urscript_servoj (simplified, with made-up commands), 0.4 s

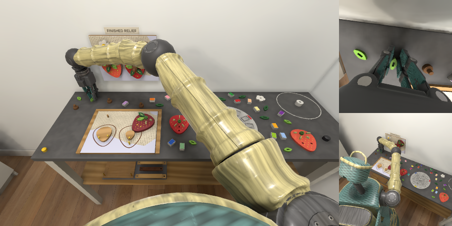R joints 98 -1 61 48 116 75 -104, 948 118 26, 0 -1 -100, -53 -85 1, 18. Torso joints 560. Base. Head -22 46. Camera 125 -30 610, 64 -26 -72, -37 -93 0
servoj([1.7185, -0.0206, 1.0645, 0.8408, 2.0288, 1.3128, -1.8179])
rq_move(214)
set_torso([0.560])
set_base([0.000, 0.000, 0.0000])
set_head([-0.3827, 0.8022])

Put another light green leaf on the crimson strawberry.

servoj([1.7913, 0.0196, 1.0601, 0.9282, 2.0585, 1.3264, -1.7297])
rq_move(229)
set_base([0.000, 0.000, 0.0001])
set_head([-0.3814, 0.8022])
